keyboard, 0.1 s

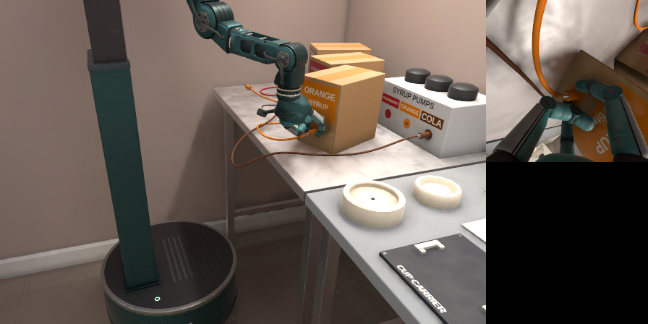R 187 421 1003, 49 78 39, 61 -63 49, 36, tips 0 30 106, 21 12 152, -21 12 152. Base. Camera 1290, 0 45 89, 100 0 0

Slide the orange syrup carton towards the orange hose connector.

> a3 r8 s3 x1
